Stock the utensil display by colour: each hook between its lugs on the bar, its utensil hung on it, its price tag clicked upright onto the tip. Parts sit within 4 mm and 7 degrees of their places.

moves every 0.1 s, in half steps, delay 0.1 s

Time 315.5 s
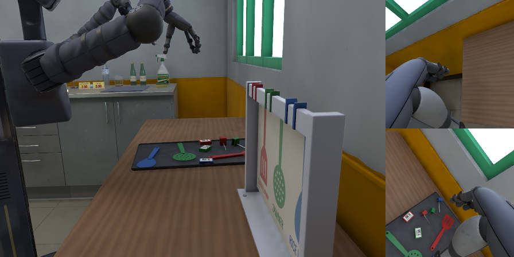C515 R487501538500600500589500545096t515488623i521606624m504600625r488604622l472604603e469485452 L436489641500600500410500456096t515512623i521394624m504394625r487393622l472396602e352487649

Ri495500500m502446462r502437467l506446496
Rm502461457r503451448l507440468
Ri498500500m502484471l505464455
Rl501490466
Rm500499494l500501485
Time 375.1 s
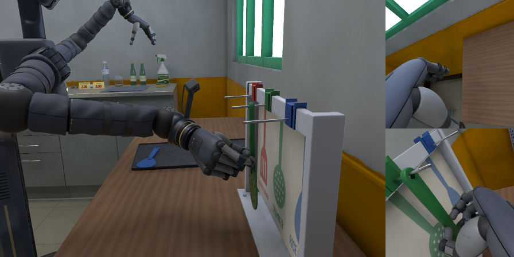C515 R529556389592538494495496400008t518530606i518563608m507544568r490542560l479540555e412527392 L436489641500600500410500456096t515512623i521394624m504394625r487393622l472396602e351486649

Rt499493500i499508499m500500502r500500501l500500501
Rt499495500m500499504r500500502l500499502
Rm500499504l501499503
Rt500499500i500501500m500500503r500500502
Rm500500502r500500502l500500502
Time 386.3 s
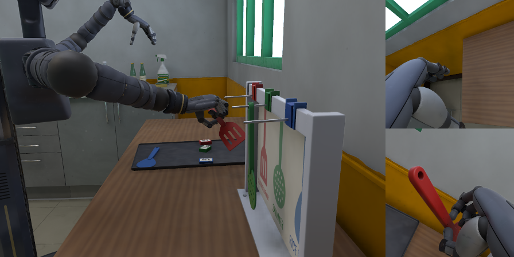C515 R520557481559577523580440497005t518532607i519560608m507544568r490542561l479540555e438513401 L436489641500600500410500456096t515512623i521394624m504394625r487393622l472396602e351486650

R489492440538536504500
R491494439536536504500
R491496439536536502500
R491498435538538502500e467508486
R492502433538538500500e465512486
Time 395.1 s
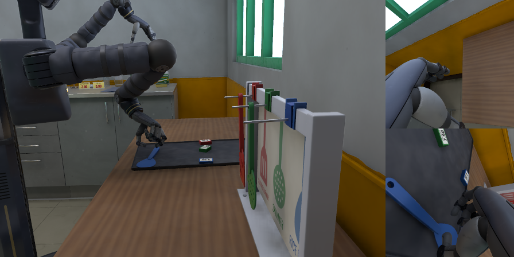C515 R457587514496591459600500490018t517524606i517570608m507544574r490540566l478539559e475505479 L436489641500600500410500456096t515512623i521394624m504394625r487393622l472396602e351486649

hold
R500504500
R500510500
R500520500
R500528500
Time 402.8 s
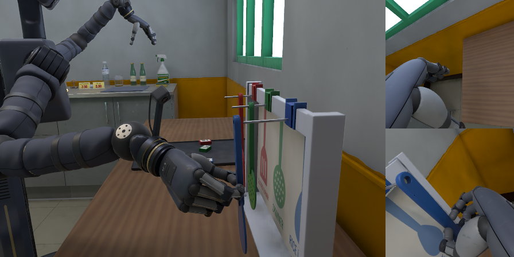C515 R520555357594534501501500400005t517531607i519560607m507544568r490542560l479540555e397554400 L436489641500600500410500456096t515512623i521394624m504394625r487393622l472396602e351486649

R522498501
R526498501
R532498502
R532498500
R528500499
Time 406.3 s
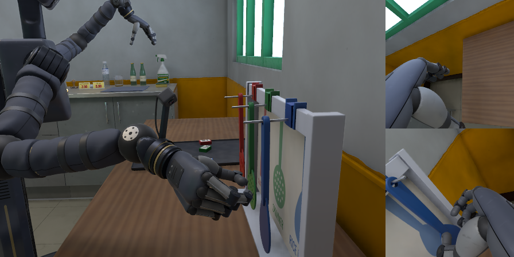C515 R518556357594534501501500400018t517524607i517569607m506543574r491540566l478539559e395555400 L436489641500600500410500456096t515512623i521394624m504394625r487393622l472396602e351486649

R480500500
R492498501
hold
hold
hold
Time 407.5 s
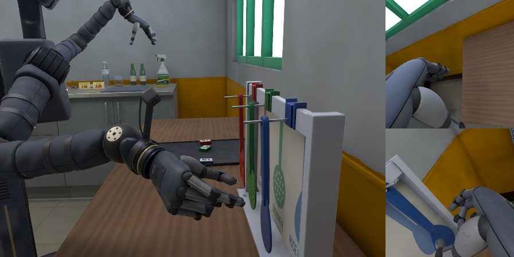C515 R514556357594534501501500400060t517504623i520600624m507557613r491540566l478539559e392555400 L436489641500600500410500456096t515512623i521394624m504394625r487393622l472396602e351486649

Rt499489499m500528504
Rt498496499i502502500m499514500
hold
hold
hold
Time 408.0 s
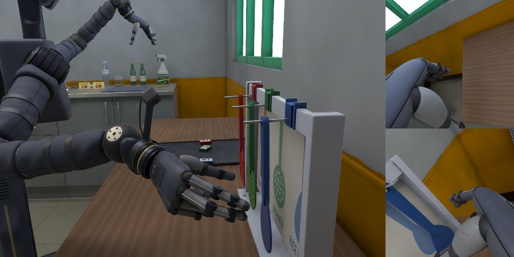C515 R514556357594534501501500400096t516488623i523606624m506606626r491540566l478539559e392555400 L436489641500600500410500456096t515512623i521394624m504394625r487393622l472396602e351486649

R499500510498496502500t499513501i500493501m500493499
R495498522494490503500t500517501i500488501m500489499
R493496541489480509500t500515501i500487500m500488500
R491492559484474512500t500507500i500489500m500487500
R489490579480466514500t500503500i501500500m500499500
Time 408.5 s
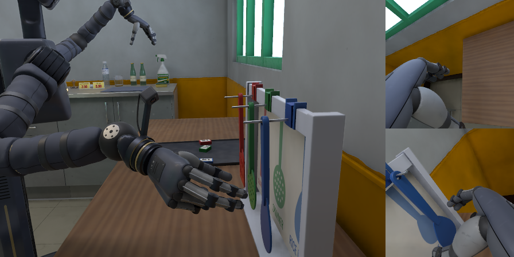C515 R513555366591539510514492401070t515505624i523590625m506591625r491540566l478539559e387551398 L436489641500600500410500456096t515512623i521394624m504394625r487393622l472396602e351486649

R485492591476460515500t500508500i500499500m500498500r499500499l501500499
R487494597474458517500t500503500i500496500m500496500r499500500l501500501
R489494599474460517500i500495500m500495500r500500501
R488498601472460515500i500496500m500495500l500500501
R488500603472458515500t500504500i500499500m500499500r500500499l500500499
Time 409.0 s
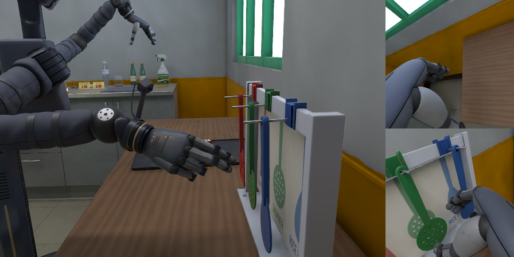C515 R509555392577557529550475417061t515509624i524586625m506586625r490540566l479539560e379536393 L436489641500600500410500456096t515512623i521394624m504394625r487393622l472396602e351486649

R490502606472458515500t499500500i500498500m500498500r500501500l500499500
R492504606470460513500t500499500i500499500m500499500l500499500
R492506608471460511500l500500501
R492506608471460511500
R493508610471460511500r500499500
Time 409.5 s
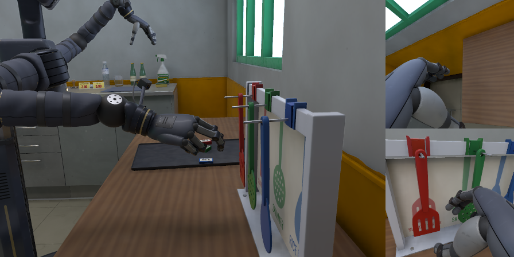C515 R505556421556574536579464451060t515510624i523585625m506584625r490541566l479539560e384520389 L436489641500600500410500456096t515512623i521394624m504394625r487393622l472396602e351486649

R495512614471460511500
R495514614471458509500
R497516616471458507500
R499518617471458507500
R499520617473458507500
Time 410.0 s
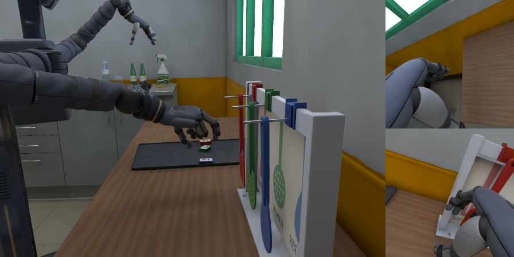C515 R504561452537588531593463495060t515509624i523585625m506584625r490540566l479539560e402511388 L436489641500600500410500456096t515512623i521394624m504394625r487393622l472396602e351486649

R500522619473458507500
R502522619475458505500
R504524619475458505500
R505526617477458505500
R507528618479456506500
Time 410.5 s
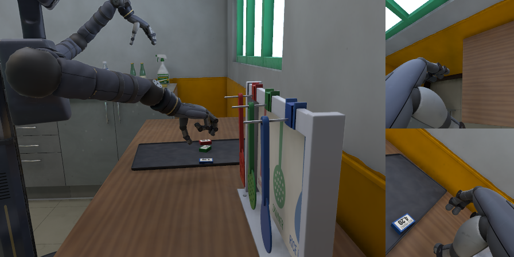C515 R503568484521596520588472539060t515509624i523585625m506584625r490540566l479539560e430512397 L436489641500600500410500456096t515512623i521394624m504394625r487393622l472396602e351486649

R509528618479456506500
R511528618481458508500e606516579
R513530616481458508500
R515530616483458508500
R513532614485460508500
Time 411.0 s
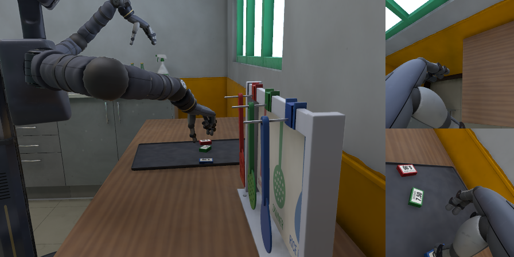C515 R506576515508599509566489574060t515509624i523585625m506584625r490540566l479539560e458517419 L436489641500600500410500455096t515512623i521394624m504394625r487393622l472396602e351486649

R515530600487464509500
R512524584489470507500
R509516559491478505500
R506510535496488504500
R502504514
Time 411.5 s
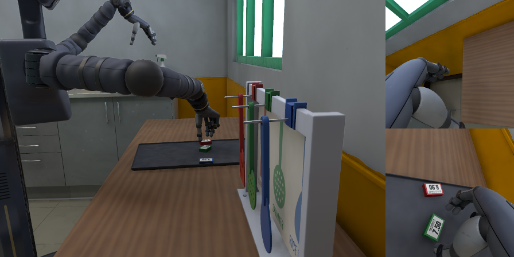C515 R509582534500600500547500588060t515509624i523585625m506584625r490540566l479539560e470518439 L436489641500600500410500456096t515512623i521394624m504394625r487393622l472396602e351486649

R500500504500498500500
hold
hold
R500508498e500498500
R500516498e500498500
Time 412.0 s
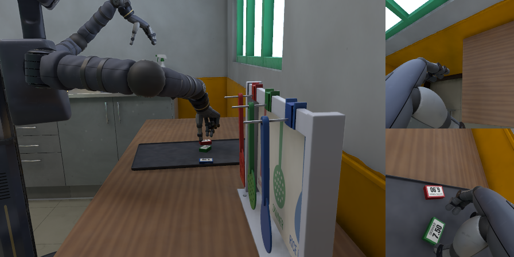C515 R509583535500600500546500589060t515509624i523585625m506584625r490540566l479539560e470518440 L436489641500600500410500456096t515512623i521394624m504394625r487393622l472396602e351486649

R500528498
R500538498
R500538498
R500530500
R500520500
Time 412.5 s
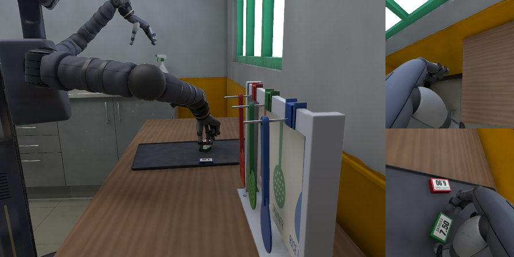C515 R509591534500600500546500589060t515509624i523585625m506584625r490540566l479539560e470522441 L436489641500600500410500456096t515512623i521394624m504394625r487393622l472396602e351486649

R500512500
hold
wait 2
Rt500505500i500495500m500495500
hold
Rt500505500i500495500m500495500
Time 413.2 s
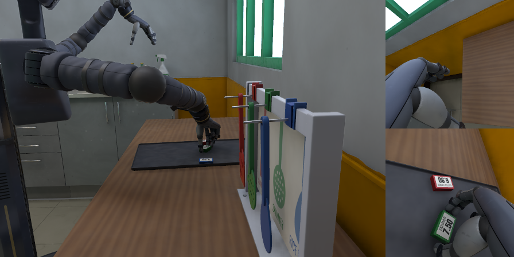C515 R509593534500600500546500589055t515512624i523582625m506582625r490540566l479539560e470522441 L436489641500600500410500456096t515512623i521394624m504394625r487393622l472396602e351486649

Rt500504500i500495500m500495500
Rt500504500i500495500m500495500
Rt500504500i500495500m500495500
Rt499500500i500499500m500499500
Rt500512498i500495499m500496498r500501498l500500498
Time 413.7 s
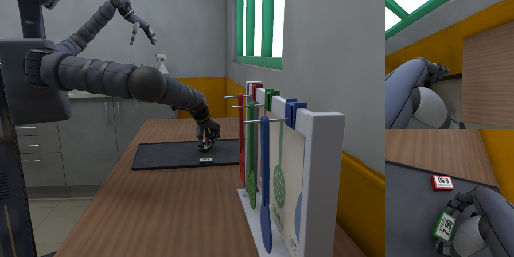C515 R509593534500600500546500589045t515515624i524576626m506576625r490540566l479539560e470522441 L436489641500600500410500456096t515512623i521394624m504394625r487393622l472396602e351486649

Rt502523495i499490498m500491497r500500497l501500497
Rt503531492i499486497m500486496r500500497
Rt503529493r500500497l501501497
Rt503530493i498484497m499484496r500500497
Rr500500497l500500498
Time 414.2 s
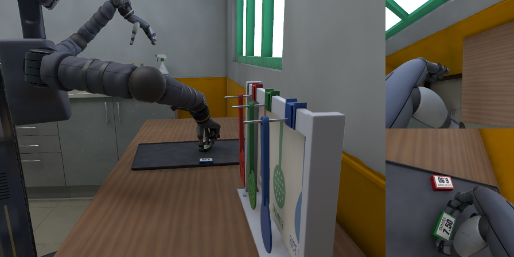C515 R509593534500600500546500589042t515518624i524575625m507575625r490540562l479540556e470522441 L436489641500600500410500456096t515512623i521394624m504394625r487393622l472396602e351486649

Rt503530492r500500497l500500498
hold
Rm500486496r500501497l500501498
R498496500
R498488500
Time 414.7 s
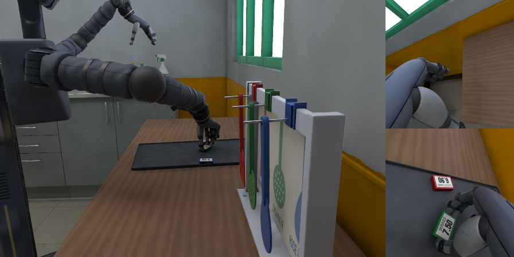C515 R509593534500600500546500589042t515518624i523575625m507575625r491541558l479540553e470522441 L436489641500600500410500456096t515512623i521394624m504394625r487393622l472396602e351486649

R500474500r499501499l500501498
R501462494502504498500
R498452484504508496500
R494452465508516497500r500501499
R492454447513526493500
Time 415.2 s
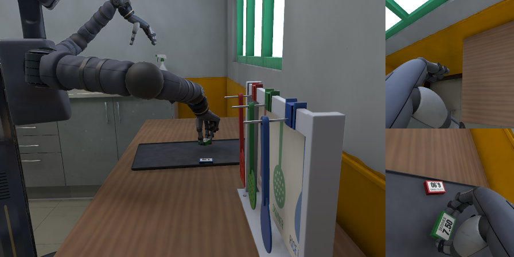C515 R508583531502600503552496586042t515518624i523575625m507575625r490542556l478541551e468519435 L436489641500600500410500456096t515512623i521394624m504394625r487393622l472396602e351486649

R490460428517534492500
R488464416521538492500
R486466410525540493500
R485468408525542493500
R485468408527542493500
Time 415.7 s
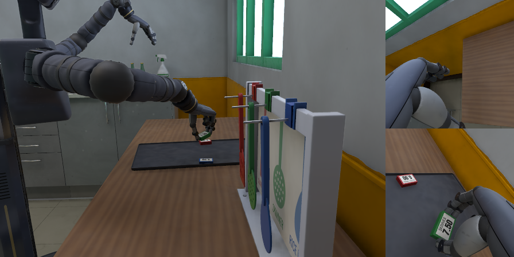C515 R506573509514597520577477560042t515518624i523575625m507575625r490542556l478541551e451517411 L436489641500600500410500456096t515512623i521394624m504394625r487393622l472396602e351486649

R486468408527542495500
R487470406529540495500
R486472408529540495500
R485472408531538495500
R486472408531538495500e406478461 Le500500500
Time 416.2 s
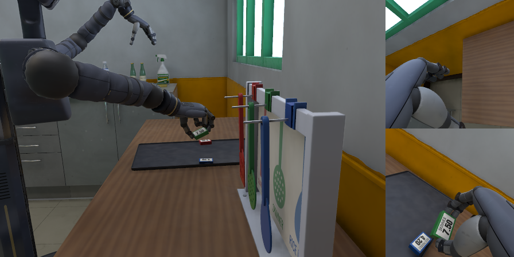C515 R502564485530588537590461520042t515518624i523575625m507575625r490542556l478541551e427510395 L436489641500600500410500456096t515512623i521394624m504394625r487393622l472396602e351486649

R487470406533538496500e403488467
R489470404535538496500e401496472
R489472402535536494500e398504478
R489472402537536492500e395522484
R491470402537536492500
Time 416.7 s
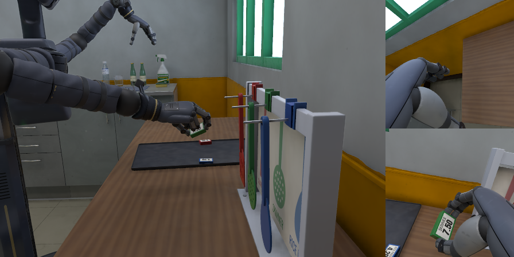C515 R500555459549572549587457475042t515518624i523575625m507575625r490542556l478541551e399511388 L436489641500600500410500456096t515512623i521394624m504394625r487393622l472396602e351486649

R493470405537536492500
R497472405537536490500
R499472405536534488500
R501472407536534486500
R502472410536536484500
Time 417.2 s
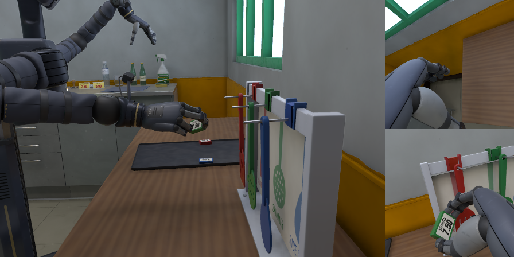C515 R500547434572548551568465436042t515518624i523575625m507575625r490542556l478541551e378524390 L436489641500600500410500456096t515512623i521394624m504394625r487393622l472396602e351486649

R504472412534536484500
R508472414534534482500
R512472415533536480500
R514472417531536479500e508560519
R515472421529538479500
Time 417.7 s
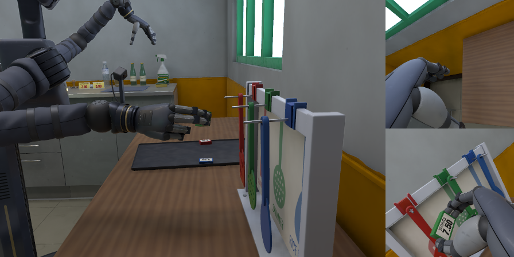C515 R503538410592519534538481409042t515518624i523575625m507575625r490542556l478541551e373541396 L436489641500600500410500456096t515512623i521394624m504394625r487393622l472396602e351486649

R519470424529540479500
R522472430526538481500
R521474438520534482500
R517480454514526485500
R512486469509518491500
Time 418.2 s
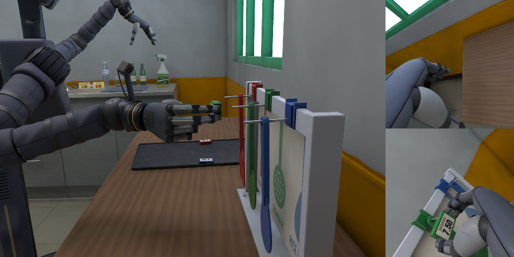C515 R508530391600499505505497400042t515518624i523575625m507575625r490542556l478541551e384553400 L436489641500600500410500456096t515512623i521394624m504394625r487393622l472396602e351486649

R506492485507510495500
R501496494
R500500500500502500500
R500500500
hold
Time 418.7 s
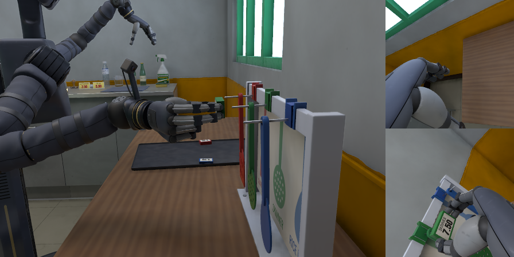C515 R509529389600496500500500400042t515518624i523575625m507575625r490542556l478541551e387555400 L436489641500600500410500456096t515512623i521394624m504394625r487393622l472396602e351486649

hold
R504500500
R508500501498500502500
R514500502498502504500
R516500502
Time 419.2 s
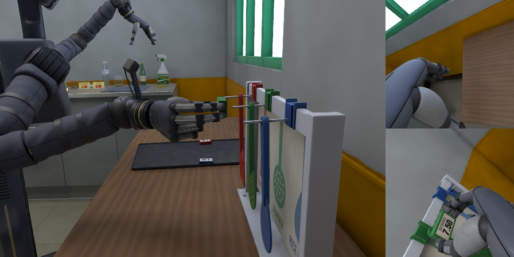C515 R511530389600498500500499400042t515518624i523575625m507575625r490542556l478541551e389554400 L436489641500600500410500456096t515512623i521394624m504394625r487393622l472396602e351486649

R518500502t501530492i500485497r500501500
R516500502
R516498500
R516498500500500502500
R516498500t503530492m499485495
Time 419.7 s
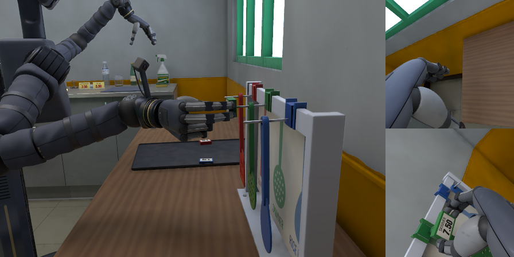C515 R515529389600498499499499400042t514518624i525574625m507575625r490543556l478541551e393553399 L436489641500600500410500456096t515512623i521394624m504394625r487393622l472396602e351486649

R518498500500500502500e520504502
R524498501500500504500e526508505
R526500501e524504503
R526500501e520498500
R528500503500500502500 L508502501
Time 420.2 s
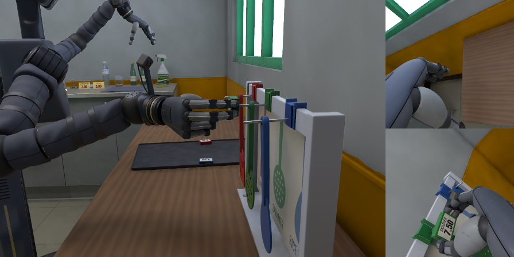C515 R516528389600500499499499400042t513517624i524573625m506574624r490543556l478541551e396554399 L435488640500600500410500456096t515512623i521394624m504394625r487393622l472396602e352486649

hold
hold
hold
R522502505
R518504504
R510506503498498498500
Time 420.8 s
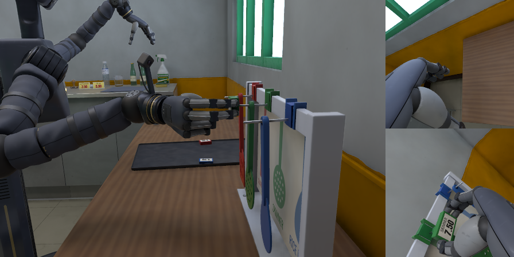C515 R516528389600501499499499400042t513517624i524573625m506574624r490543556l478541551e396554399 L435488641500600500410500456096t515512623i521394624m504394625r487393622l472396602e351486649

R500506502498498496500
R498504502500500496500 L506502499
R496504502
R496502502 L502500498
R498500500
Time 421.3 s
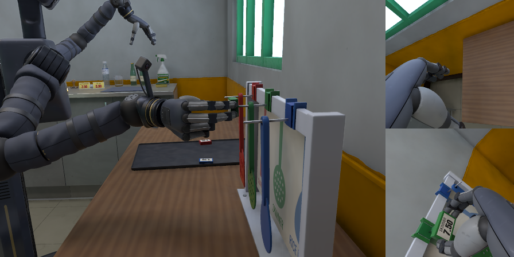C515 R515529390600498499499499400042t514517624i525574625m507575625r490543556l478541551e394556401 L436489641500600500411500455096t515512623i521394624m504394625r487393622l472396602e351486649

R498500500 L502500500
hold
Rt502523495i498489498m499489497
R500500500t500508499i499496499m500496499
R504500500t500499500i500501500m500501500
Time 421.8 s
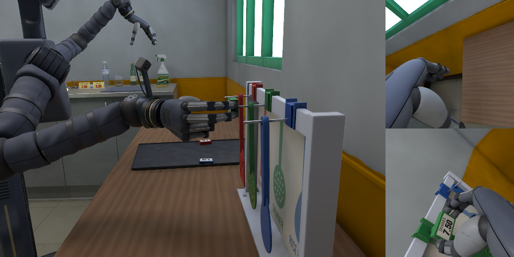C515 R515529389600498499499499400042t514517624i524574625m506575625r490543556l478541551e394556401 L437489641500600500410500455096t515512623i521394624m504394625r487393622l472396602e352486649

R504500500t500498500i501502500m500502500 L498500500
R504500502t500497500i500503500m500503500 L498500502
Rt500496500i500504500m500504500
R500500500t501493500i500508500m500508500r500498503l500500503
R490500499t501495500i499506500m500505500r500497504l500499503
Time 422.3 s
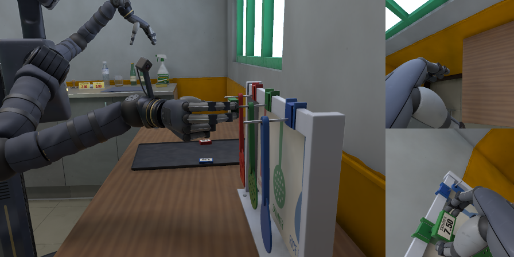C515 R516529390600498499499499400052t514512624i525579625m507580625r490543556l478541551e395556400 L436489641500600500410500456096t515512623i521394624m504394625r487393622l472396602e351486649

R480500500t501498500r500500505l501498506
R467500506498496502500r500499503l500499504
R460502514495492506500r500500502l500500503
R456504531491486511500r500500502l500500502
R460508550486480517500r500500503
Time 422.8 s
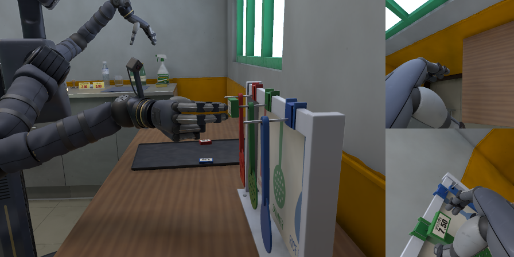C515 R508530393600503505505495400060t515509624i524584625m507584625r490541562l478540558e385555400 L436489641500600500410500456096t515512623i521394624m504394625r487393622l472396602e351486649

R472514571481472524500r500500502
R484518587478466530500r500500502l501500501
R497520598476464529500
R504526605474466529500r500499501
R511530610474468529500l500499501
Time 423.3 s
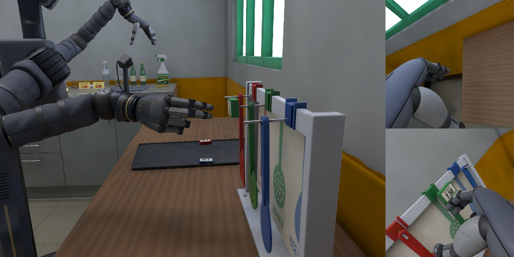C515 R503535414592528527533482407060t515509624i524584625m507584625r490541565l479540559e379539394 L436489641500600500410500456096t515512623i521394624m504394625r487393622l472396602e351486649

R517534613474468529500
R523536615474470529500
R525536616475472527500
R527536616475472525500
R527536614475474523500 L500500500
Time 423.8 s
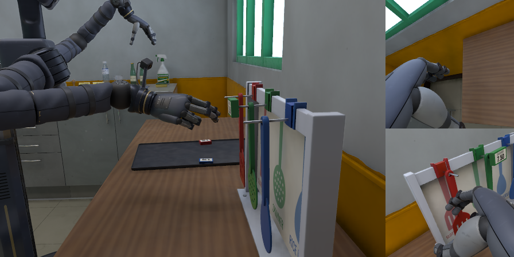C515 R508546446571557540562474426060t515509624i524584625m507584625r490540566l479539560e403524389 L436489641500600500410500456096t515512623i521394624m504394625r487393622l472396602e351486649

R527538614475474523500
R525538616475474521500
R525538616476476519500
R525538616476476519500
R523538617476476519500
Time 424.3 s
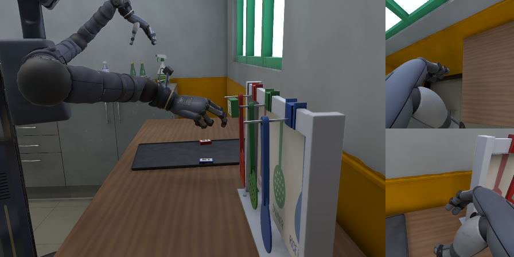C515 R514557476548579538582474449060t515509624i524584625m507584625r490540566l479539560e439512401 L436489641500600500410500456096t515512623i521394624m504394625r487393622l472396602e351486649

R518536619476476517500e614458598
R514536620476474517500e601460604
R512536620476474517500e588466611
R508538620476474515500e577472620
R504536621476472515500
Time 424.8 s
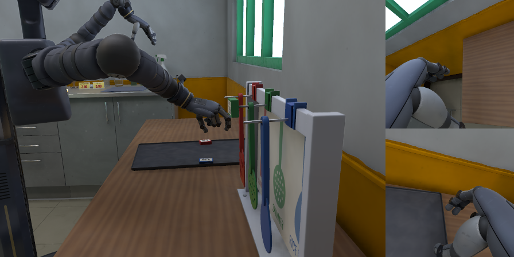C515 R517568508526593527595481475060t515509624i524584625m507584625r490540566l479539560e465502430 L436489641500600500410500455096t515512623i521394624m504394625r487393622l472396602e351486649

R498534621476472515500
R490534620476472513500
R484532621478470514500e530494624
R478530618480470514500e520498623
R476524606483472510500e510502606
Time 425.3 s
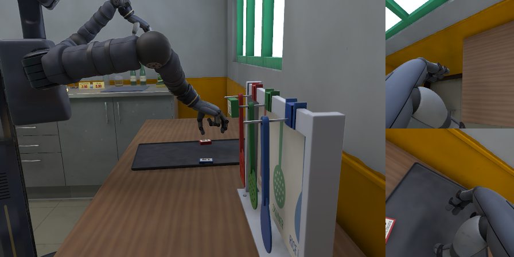C515 R515578540508599510600492504060t515509624i524584625m507584625r490540566l479539560e475500463 L436489641500600500410500456096t515512623i521394624m504394625r487393622l472396602e351486649

R474520590485476508500e502506585
R481514562489482507500e499506560
R487508539493488505500e498504536
R494502515
R498500504
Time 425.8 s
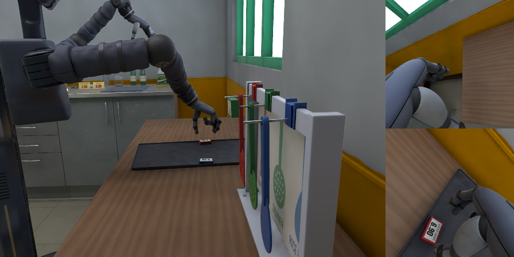C515 R509583558500600500598500522060t515509624i524584625m507584625r490540566l479539560e475502478 L436489641500600500410500456096t515512623i521394624m504394625r487393622l472396602e351486649

hold
hold
R500508498
R498516498
R498528498
R500536498
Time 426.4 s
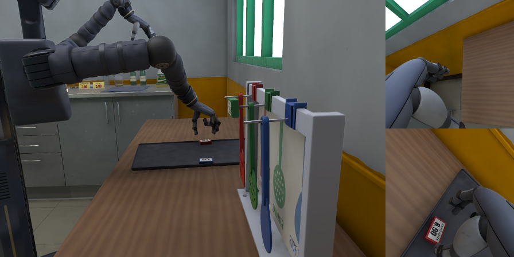C515 R509585558500600500598500522060t515509624i524584625m507584625r490540566l479539560e475504479 L436489641500600500410500456096t515512623i521394624m504394625r487393622l472396602e351486649

R500538498
R500532500
R500520500
R500510500
R500504500
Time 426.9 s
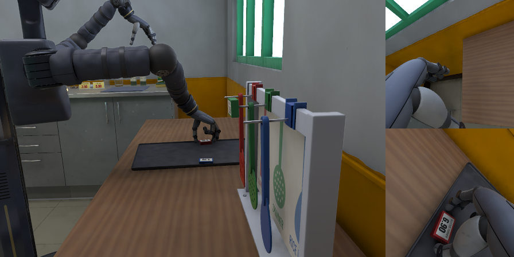C515 R509593557500600500598500522060t515509624i524584625m507584625r490540566l479539560e476508480 L436489641500600500410500456096t515512623i521394624m504394625r487393622l472396602e351486649

hold
hold
hold
Rt500506500i500495500m500495500
hold
Rt500505500i500495500m500495500
